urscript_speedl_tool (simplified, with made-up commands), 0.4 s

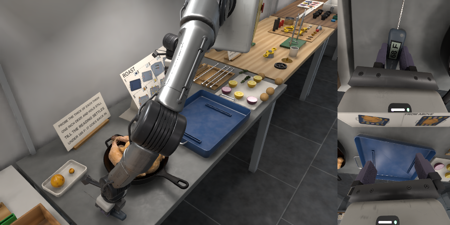R 19 655 1182, 0 100 0, 34 0 94, 94. L -211 835 573, -26 95 17, 55 0 83, 32. Base. Camera 875, 0 60 80, 100 0 0

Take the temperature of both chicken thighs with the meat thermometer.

right: speedl(in_tool([0.000, 0.000, 0.000, 0.00, 0.00, 0.00]), a=5)
right: rq_move(0)
left: speedl(in_tool([0.069, 0.002, -0.210, 0.00, 0.00, 0.00]), a=5)
left: rq_move(255)
set_base([0.000, 0.000, 0.000])
